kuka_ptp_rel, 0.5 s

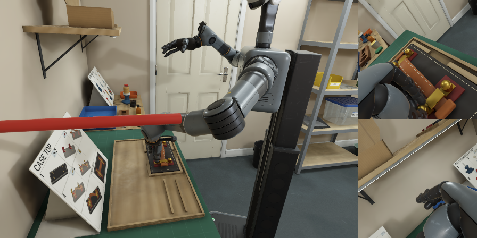R joints 9 81 21 136 -103 52 -75, 460 -120 1329, 35 85 -40, 91 -40 -5, 96, tips 17 -13 122, 29 106 123, 6 107 125, -18 107 121. L joints 32 72 -61 115 88 -40 -40, 455 187 874, -1 2 -100, -22 98 2, 7, tips 18 -36 123, 25 -59 125, 6 -59 125, -13 -40 64. Torso joints 753. Base. Camera 217 1036 1440, 16 -91 -38, -98 -19 5

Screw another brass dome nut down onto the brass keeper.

R: PTP_REL {A1 -0.62, A2 -0.41, A3 0.66, A4 0.06, A5 0.17, A6 0.14, A7 -0.45}
L: PTP_REL {A1 13.36, A2 -16.20, A3 -2.63, A4 -20.13, A5 13.76, A6 -39.24, A7 -54.47}
L: GRIP(0.0)
L: SET_index({index_x -0.9, index_y 0.5, index_z -0.4})
L: SET_ring({ring_x 0.0, ring_y -0.5, ring_z -1.0})
